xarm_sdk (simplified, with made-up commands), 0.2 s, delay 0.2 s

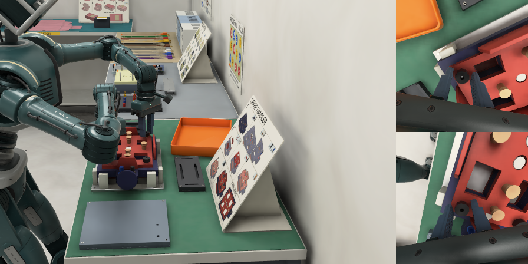R 308 -72 76, 1 0 -100, 84 54 1, 32. L 429 156 77, 0 0 -100, -62 -78 1, 32. Base. Camera 427 -1732 763, 9 94 -34, 100 -9 2
right.set_servo_cartesian([307.9, -72.2, 76.2, 179.5, 0.1, 122.6])
right.set_gripper_position(250)
left.set_servo_cartesian([428.8, 155.6, 77.2, 179.6, 0.0, -38.6])
left.set_gripper_position(249)
base.move(0.0, 0.0, 0.0)

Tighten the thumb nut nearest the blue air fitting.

right.set_servo_cartesian([307.7, -72.8, 76.5, 179.8, 0.2, 170.9])
right.set_gripper_position(246)
left.set_servo_cartesian([428.7, 155.3, 77.0, 180.0, 0.3, 11.3])
base.move(-0.1, -0.1, 0.0)
